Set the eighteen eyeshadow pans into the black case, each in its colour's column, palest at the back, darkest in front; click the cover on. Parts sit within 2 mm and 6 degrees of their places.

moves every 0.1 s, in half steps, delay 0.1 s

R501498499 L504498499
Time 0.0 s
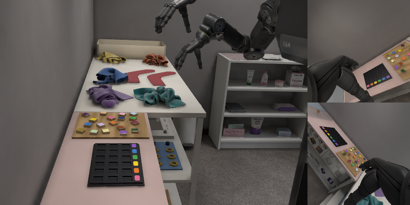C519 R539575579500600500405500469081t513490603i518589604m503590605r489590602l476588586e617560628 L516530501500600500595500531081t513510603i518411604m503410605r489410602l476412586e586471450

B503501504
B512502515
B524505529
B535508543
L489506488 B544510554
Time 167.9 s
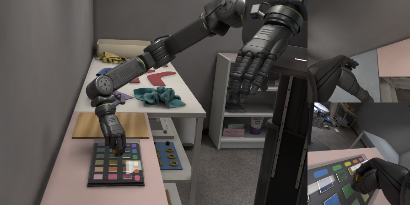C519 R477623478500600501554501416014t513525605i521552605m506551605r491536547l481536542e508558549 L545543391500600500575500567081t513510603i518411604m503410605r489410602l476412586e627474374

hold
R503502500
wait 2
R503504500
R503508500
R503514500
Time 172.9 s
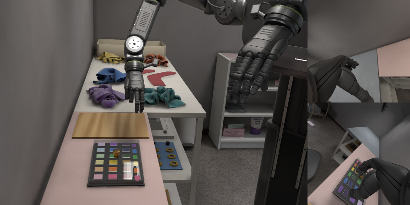C519 R491595507500600500513500401047t512510604i520569605m505569606r491534556l482532550e511496571 L545543391500600500575500567081t513510603i518411604m503410605r489410602l476412586e627474374

hold
hold
hold
hold
hold
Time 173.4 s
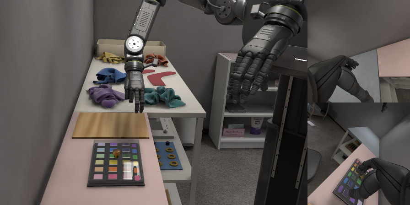C519 R491595507500600500513500401047t512510604i520569605m505569606r491534556l482532550e511496571 L545543391500600500575500567081t513510603i518411604m503410605r489410602l476412586e627474374

done
